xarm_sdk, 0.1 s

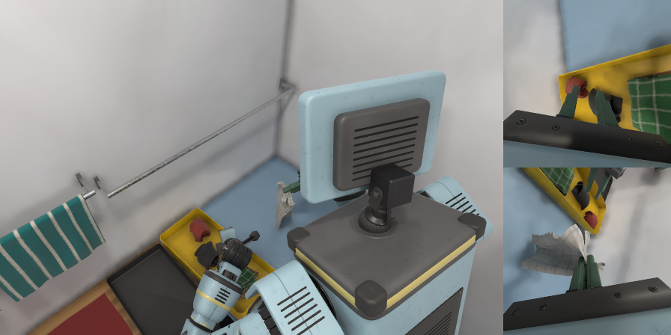R 453 -68 240, 45 68 -58, 20 56 80, 3. L 451 193 127, 71 -16 -68, -67 14 -73, 30. Base. Camera -122 456 1099, 60 -39 -70, -52 -85 2
right.set_servo_cartesian([453.1, -67.8, 240.2, 126.0, 6.8, 151.4])
right.set_gripper_position(20)
left.set_servo_cartesian([451.0, 193.3, 127.3, -133.1, -0.5, -102.3])
left.set_gripper_position(230)
base.move(0.0, 0.0, 0.0)

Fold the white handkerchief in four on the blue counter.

right.set_servo_cartesian([457.0, -64.5, 232.4, 126.9, 6.4, 151.5])
right.set_gripper_position(25)
left.set_servo_cartesian([451.1, 193.3, 127.2, -133.1, -0.5, -102.3])
base.move(0.1, 0.1, 0.0)
